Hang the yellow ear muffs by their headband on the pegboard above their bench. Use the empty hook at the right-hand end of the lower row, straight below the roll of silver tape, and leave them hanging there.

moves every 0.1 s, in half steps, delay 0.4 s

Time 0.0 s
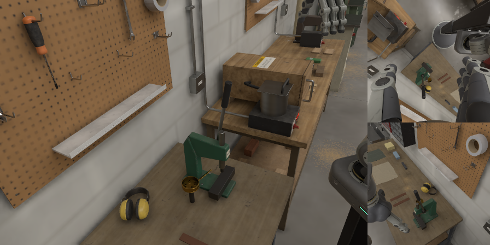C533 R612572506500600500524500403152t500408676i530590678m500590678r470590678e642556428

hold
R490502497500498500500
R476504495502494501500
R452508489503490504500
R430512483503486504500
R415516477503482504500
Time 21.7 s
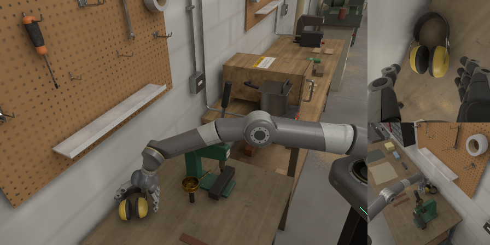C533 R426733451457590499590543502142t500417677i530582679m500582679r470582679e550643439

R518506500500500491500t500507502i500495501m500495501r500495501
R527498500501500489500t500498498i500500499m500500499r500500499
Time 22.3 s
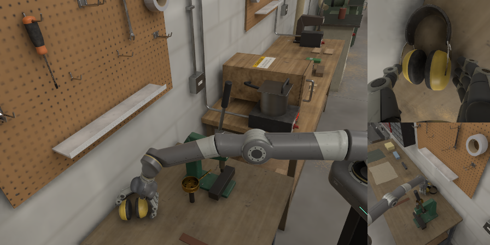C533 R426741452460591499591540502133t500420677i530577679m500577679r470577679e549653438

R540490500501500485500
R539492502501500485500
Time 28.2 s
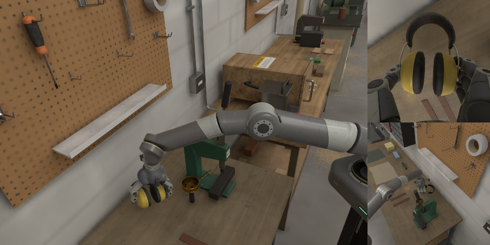C533 R444721452480598506586514549121t500427676i530566678m500571678r470566678e552627436

R546404485504478500500e550412503
R547404486506474501500e556414504
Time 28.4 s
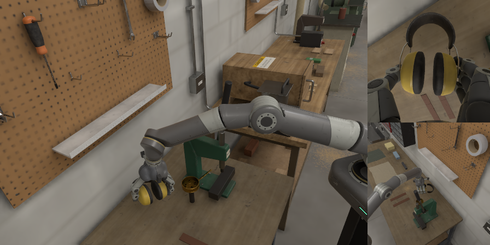C533 R447714450480598506585514551121t500427676i530566678m500571678r470566678e555617436

R546402489507472504500e563416503
R547402492507470508500
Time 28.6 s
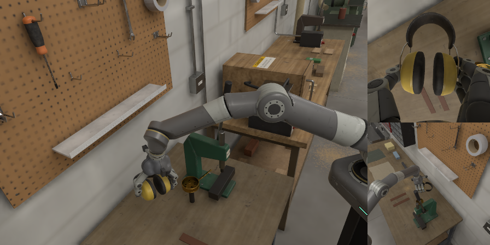C533 R452703448480598506581514557121t500427676i530566678m500571678r470566678e561606436

R547404495506468510500
R547404499507468513500
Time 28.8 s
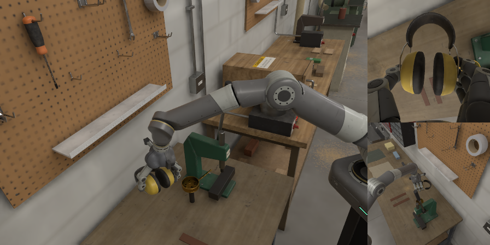C533 R457693447478597506575513565121t500427676i530566678m500571678r470566678e567596436

R547404501505468516500
R547404504504470518500
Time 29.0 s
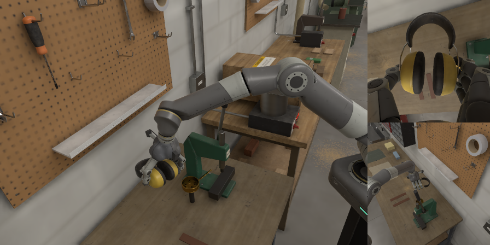C533 R462682446474596506566513574121t500427676i530566678m500571678r470566678e575587436

R546404510504472520500
R546406512501474521500
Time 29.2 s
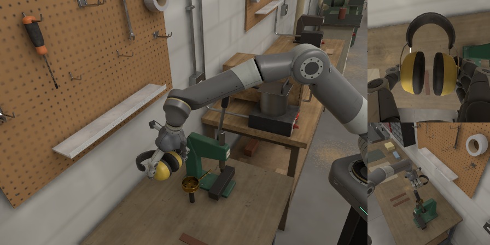C533 R468671446468595505556514582121t500427676i530566678m500571678r470566678e585578437

R546406516500476522500
R546406521501478525500
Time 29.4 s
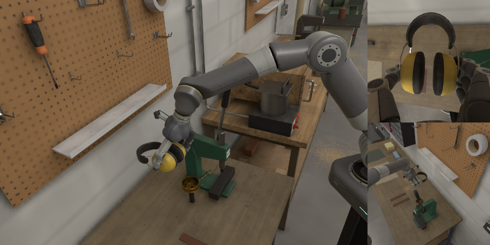C533 R471663446462593504547516587121t500427676i530566678m500571678r470566678e590574437

R546408525500482527500
R543410531499486529500
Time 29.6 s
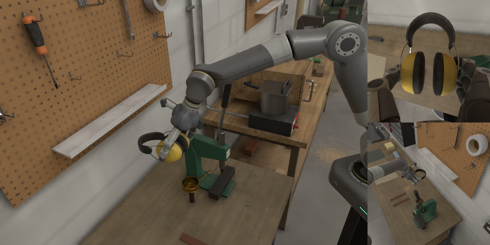C533 R478650447453588499533519592121t500427676i530566678m500571678r470566678e606565437

R542412537500490531500
R542412541502492532500
